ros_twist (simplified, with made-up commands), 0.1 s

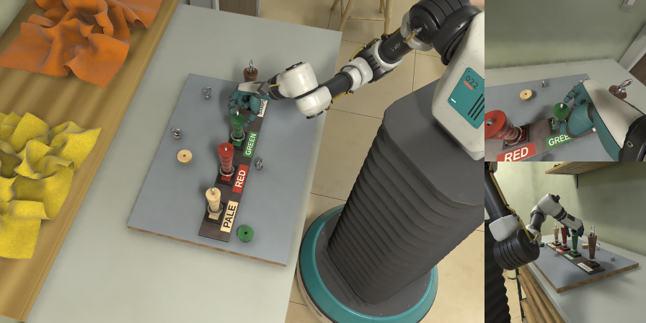R 381 -395 149, 47 9 -88, 18 -98 0, 28, tips 15 17 124, 15 76 125, 6 43 74, -10 40 66, -22 39 59. Base. Camera 754 261 1162, -26 -44 -86, -86 50 0

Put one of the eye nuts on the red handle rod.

twist: {linear: {x: 0.106, y: -0.012, z: 0.092}, angular: {x: -0.13, y: 0.24, z: 0.72}}
gripper: {position: 0.022}
thumb: {thumb_x: 0.009, thumb_y: 0.045, thumb_z: 0.000}
index: {index_x: 0.010, index_y: -0.040, index_z: 0.000}
middle: {middle_x: 0.000, middle_y: -0.001, middle_z: -0.012}
ring: {ring_x: 0.000, ring_y: 0.000, ring_z: 0.000}
little: {little_x: 0.000, little_y: 0.000, little_z: 0.000}
cmd_vel: {linear: {x: 0.000, y: 0.000}, angular: {z: 0.00}}
